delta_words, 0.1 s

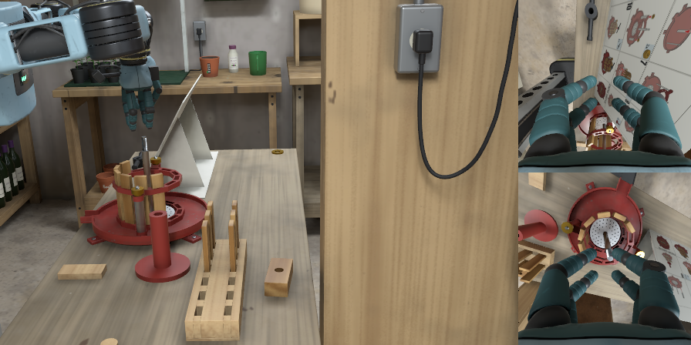R -282 334 1330, -1 100 4, -36 -5 93, 19, tips 19 -18 131, 19 18 131, -19 18 131, -19 -18 131. L -336 365 1670, 0 100 0, 99 0 17, 21, tips 18 19 131, 19 -18 131, -19 -19 131, -19 19 131. Base. Camera 596, -1 33 94, 100 3 0

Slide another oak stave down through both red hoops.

R right 38 down 5 near 54 tipnear 1 cw 19 close 1t500500499i500500500m500499500r500500500 L right 0 tipaway 0 open 1t500500500i500500500m500500500r500501500 B500500500
